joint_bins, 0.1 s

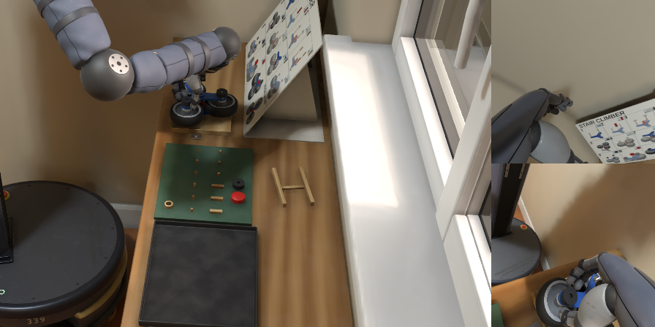R joints 30 47 -51 94 90 -76 -84, 402 -194 838, 0 1 -100, -39 92 1, 35, tips 15 22 124, 24 72 126, 6 71 126, -10 40 66, -22 39 59. L joints 87 -7 -36 71 26 -115 41, 609 -24 1313, 0 0 -100, -100 0 0, 96, tips 15 12 123, 21 -106 124, 4 -106 125, -13 -107 122, -28 -104 102. Torso joints 782. Camera 111 -1605 1815, 24 74 -63, 97 -24 8

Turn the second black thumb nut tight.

138 120 121 118 129 109 103 69 128 129 128 128 126 128 128 126 128 128 128 128 128 128 128 128 128 128 128 128 128 128 255 128 128 128 128 128 128 128 128 128 128 128 128 128 128 128 128
